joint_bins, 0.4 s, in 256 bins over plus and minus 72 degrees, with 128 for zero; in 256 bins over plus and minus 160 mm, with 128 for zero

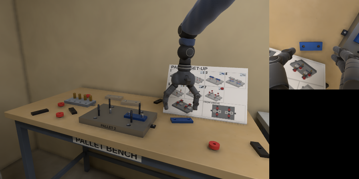R joints 95 78 -118 96 -67 -1 14, 607 -695 948, -1 1 -100, -5 100 1, 121, tips 0 -73 177, 15 71 178, -15 70 179. Torso joints 879. Base. Camera -187 -543 1239, 96 10 -26, 10 -99 1

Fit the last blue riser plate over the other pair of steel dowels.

124 126 127 124 133 128 122 202 128 128 128 128 128 128 128 128 128 128 128 128 128
